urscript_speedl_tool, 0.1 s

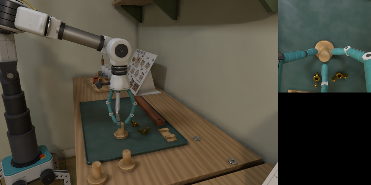R -72 362 686, 0 100 0, 7 0 100, 36, tips 0 -24 199, 21 12 199, -21 13 200. Base. Camera 426, 0 32 95, 100 -1 0

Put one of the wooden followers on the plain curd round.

speedl(in_tool([-0.003, -0.007, 0.015, 0.00, 0.00, 0.00]), a=5)
rq_move(203)
set_thumb([0.000, 0.000, 0.000])
set_index([0.000, 0.000, 0.000])
set_middle([0.000, 0.000, 0.000])
set_base([0.000, 0.000, 0.00])
